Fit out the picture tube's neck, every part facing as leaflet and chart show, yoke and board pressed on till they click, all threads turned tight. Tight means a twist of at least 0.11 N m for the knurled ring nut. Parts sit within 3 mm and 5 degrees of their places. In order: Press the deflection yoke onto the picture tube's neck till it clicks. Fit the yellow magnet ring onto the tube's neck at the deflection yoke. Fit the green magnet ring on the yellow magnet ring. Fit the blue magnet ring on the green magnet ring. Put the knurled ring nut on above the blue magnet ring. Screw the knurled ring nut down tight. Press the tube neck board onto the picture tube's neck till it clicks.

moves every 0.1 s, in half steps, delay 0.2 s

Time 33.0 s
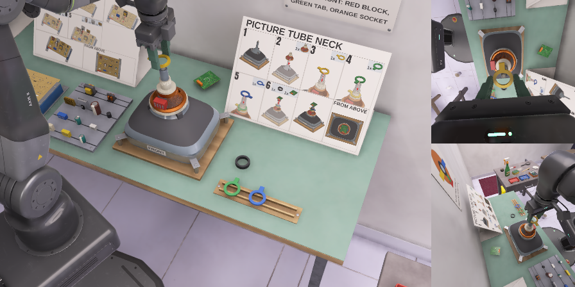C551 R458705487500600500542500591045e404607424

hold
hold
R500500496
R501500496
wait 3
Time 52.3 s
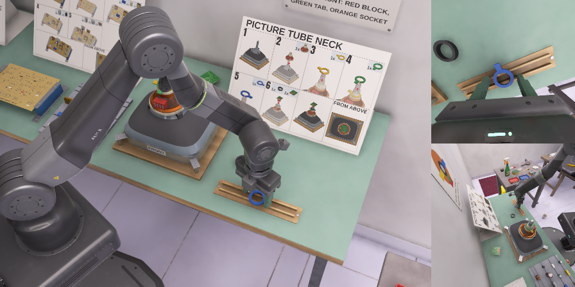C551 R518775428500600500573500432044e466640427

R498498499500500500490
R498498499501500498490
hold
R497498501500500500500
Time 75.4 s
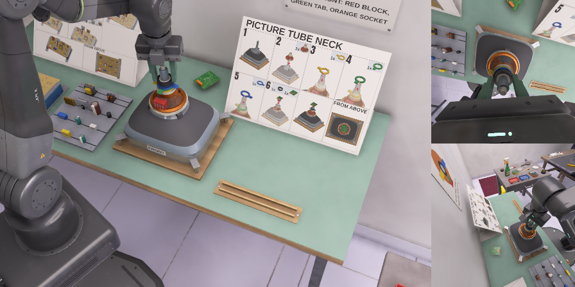C551 R459721487500600500595500469041e408610431

R499500497500606500500
R497500497500608500500
R497500497500608500500
R497500497500606500500
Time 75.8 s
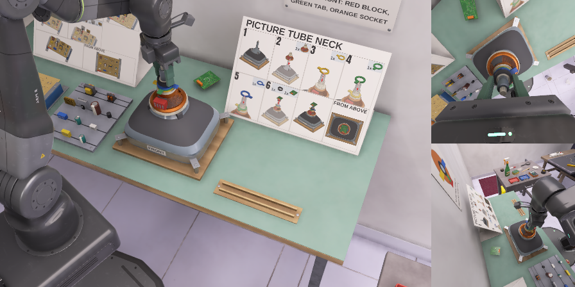C551 R459721487500600500544500410041e408610431

R497500497500606500500
R497500497500606500500
R499500497500606500500
R499500497500608500500
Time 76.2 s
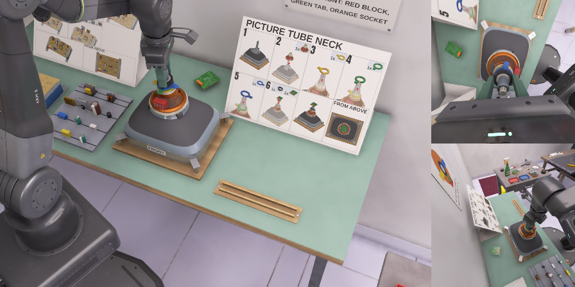C551 R459721487500600500466500406040e408610431

R498500499500608500500
R498500499500606500500
R498500499500606500500
R498500499500606500500
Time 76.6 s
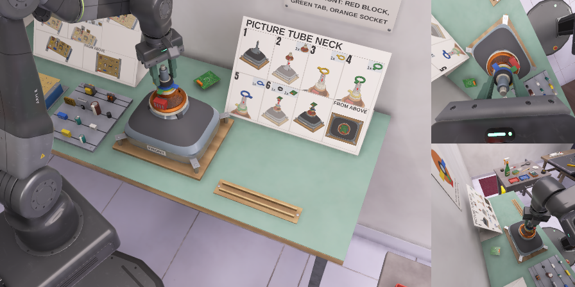C551 R459721487500600500408500460040e408610431

R498500499500600500511
R498500499500562500500
R498500499500522500500
hold
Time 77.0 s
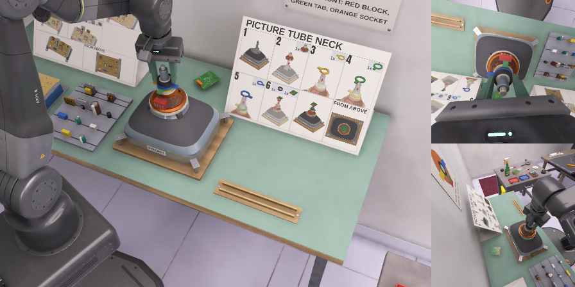C551 R459721487500600500403500525040e408610431

hold
hold
R501498498
hold
hold
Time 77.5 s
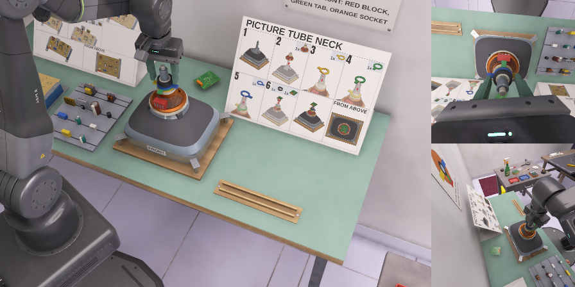C551 R459721487500600500404500526051e408610431

hold
R499500497500452500500
R499500497500402500500
R498498499500384500500
R498498499502382501500
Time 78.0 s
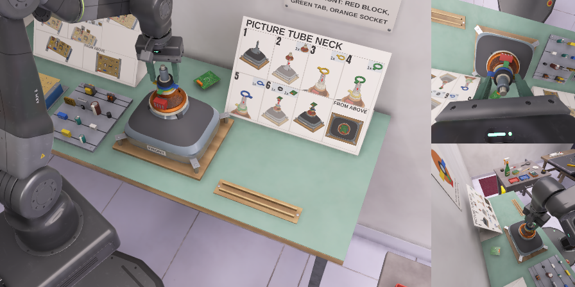C551 R459721487500600500400500491052e408610431

R501498498502382501500
R501498498500382500500
R499500497500382500500
R498500499500382500500
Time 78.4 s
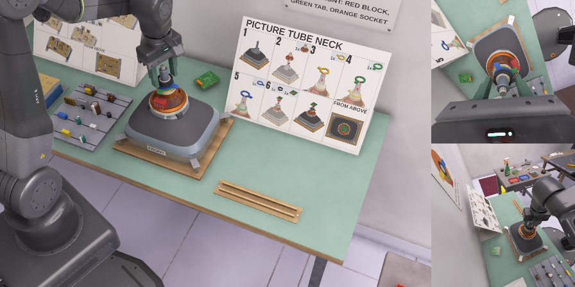C551 R459721487500600500444500417052e408610431

R499498497500384500500
R499498497500384500500
R499500497500382500500
R500500500500382500500
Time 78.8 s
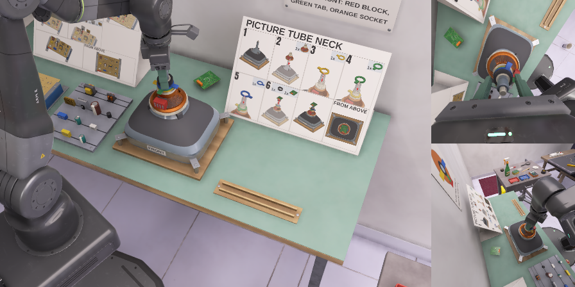C551 R459721487500600500529500404052e408610431

R500498500500382500500
R499498497500382500500
R499498497500382500500
R499500497500382500500
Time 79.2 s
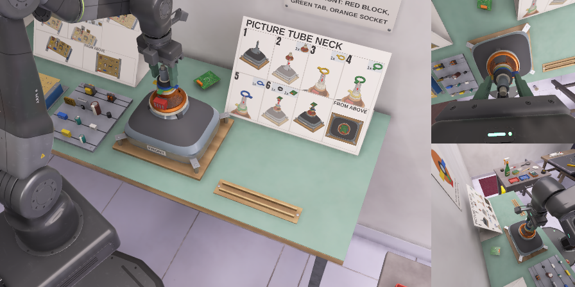C551 R459721487500600500593500462052e408610431

R500500500500384500500
R500498500500384500500
R498498499500382500500
R499498497500390500460
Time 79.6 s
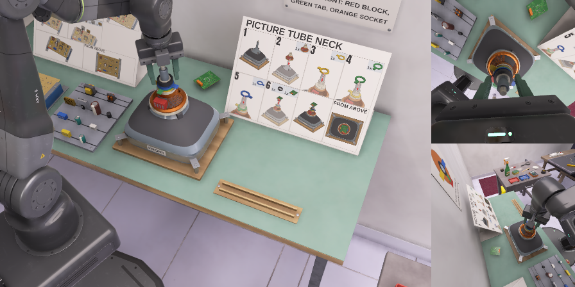C551 R459721487500600500588500548052e408610431

R499500497500432500460
R501500498500476500460
hold
hold
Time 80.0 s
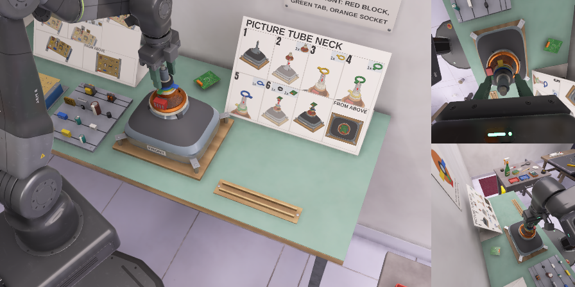C551 R459721487500600499552500586051e408610431

R499498497503500499490
R499498497502500501490
R499498497500500500490
hold
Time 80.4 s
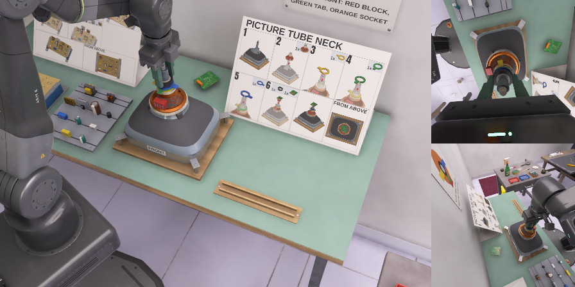C551 R459721487500600500552500586040e408610431

hold
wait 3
R499498497500546500500
R499498497500590500500
R499498497500606500500
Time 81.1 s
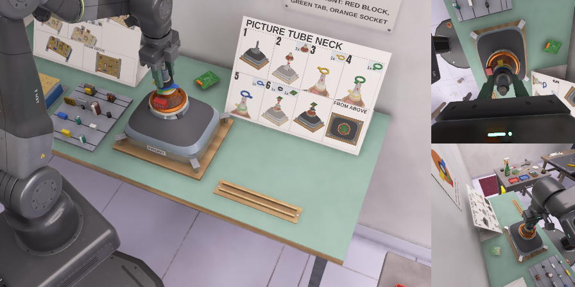C551 R459721487500600500555500583040e408610431

R499498497500606500500
R499498497500606500500
R499498497500606500500
R499498497500608500500
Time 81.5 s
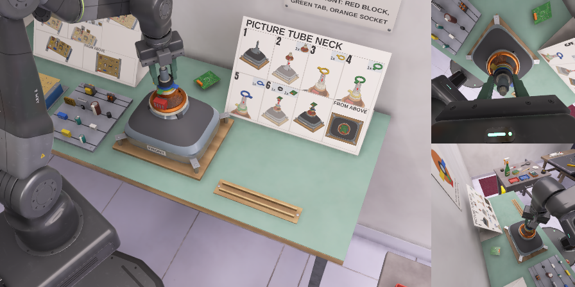C551 R459722487500600500598500519040e408610431

R499498497500608500500
R499498497500606500500
R499498497500606500500
R499498497500606500500
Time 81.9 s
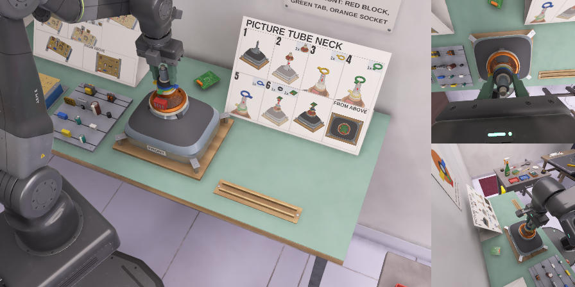C551 R459722487500600500582500442040e408610431

R499498497500606500500
R499498497500608500500
R499498497500608500500
R499498497500606500500
